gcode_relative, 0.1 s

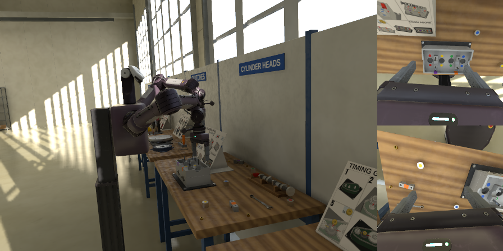R 383 -241 233, 1 0 -100, -31 95 0, 110. L 481 112 333, 0 0 -100, 0 -100 0, 110. Base. Camera 60 -1561 579, 20 97 -13, 98 -21 -6

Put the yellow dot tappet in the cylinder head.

T1 G91 G1 X0.6 Y0.0 Z-0.2
T2 G91 G1 X0.6 Y0.0 Z-0.3
M100 (base) 10.3 3.0 -2.6
